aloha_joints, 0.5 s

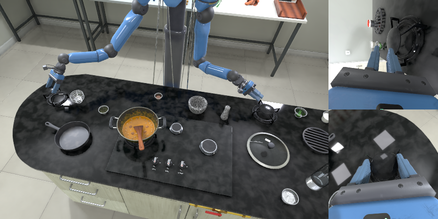R joints 48 38 66 15 -62 160, 596 -718 937, 61 -35 -71, -50 -87 -1, 67. L joints 49 -3 113 -24 -44 114, 378 658 948, 37 86 -34, -13 -32 -94, 22. Torso joints 650. Base. Camera 1441 230 1959, -63 -12 -77, -21 98 1
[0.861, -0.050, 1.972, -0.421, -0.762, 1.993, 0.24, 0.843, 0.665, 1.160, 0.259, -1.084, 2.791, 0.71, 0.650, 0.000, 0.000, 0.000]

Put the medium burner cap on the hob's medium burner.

[0.870, -0.031, 1.813, -0.482, -0.632, 2.075, 0.24, 0.843, 0.664, 1.161, 0.259, -1.084, 2.792, 0.63, 0.650, 0.000, 0.000, 0.000]
